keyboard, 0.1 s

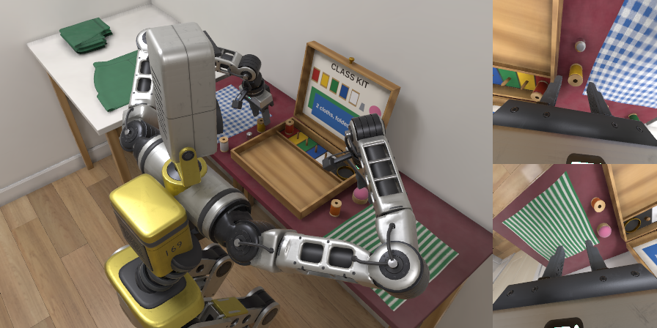R 270 772 678, 19 98 7, -34 0 94, 40. L 25 874 1101, 17 98 13, -60 0 80, 48. Base. Camera 934, -2 70 71, 100 3 0

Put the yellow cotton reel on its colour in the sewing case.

L> f5
